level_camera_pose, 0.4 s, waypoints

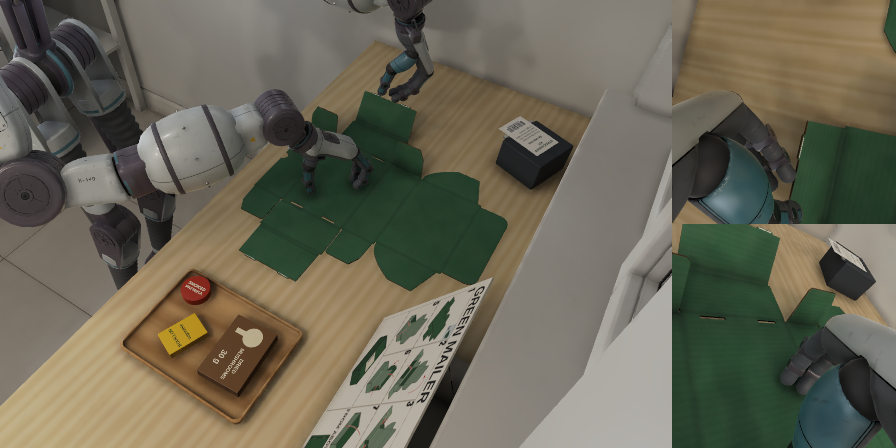R 18 906 853, 2 100 -3, 96 -1 28, 82, tips 20 5 153, 29 107 154, 6 108 154. L 151 829 1079, -53 84 -5, -81 -53 -25, 20, tips 21 -38 153, 30 -77 154, 6 -79 155. Base. Camera 928, 2 78 63, 100 -2 0
R504727463502600497596499528082t500500500i500500500m500500500 L538707520447584495419447475020t500500500i500500500m500500500 B500500500

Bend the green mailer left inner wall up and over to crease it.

R504733463502600497596499528079t501504500i502501501m500500501 L544715530446584495419447475020i500498501
